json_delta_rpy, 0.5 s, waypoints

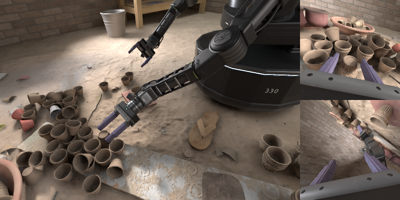R 602 122 214, 20 98 -1, -66 12 -74, 85. L 666 511 61, 64 68 -34, 73 -68 1, 66. Camera 395 876 554, 15 -76 -63, -99 -16 -5

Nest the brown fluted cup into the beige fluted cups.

{"right": {"position": {"x": -0.1, "y": 0.0, "z": 0.0}, "rotation": {"roll": 0.2, "pitch": 0.0, "yaw": 0.0}}, "left": {"position": {"x": 7.2, "y": 8.5, "z": -17.4}, "rotation": {"roll": 0.2, "pitch": 0.2, "yaw": 0.3}, "grip": 0.48}}
